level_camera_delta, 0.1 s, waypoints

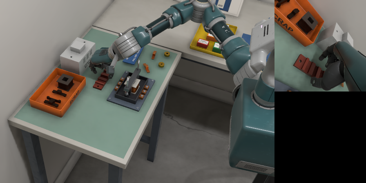R -71 937 1024, 7 98 19, -93 -1 38, 31, tips 15 15 125, 15 79 126, 6 43 74, -10 40 66, -21 39 59. Base. Camera 977, 5 71 70, 100 -7 0

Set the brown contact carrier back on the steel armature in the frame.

R500516500500500500501t500500500m500500500r500500500l501500499 B500500500
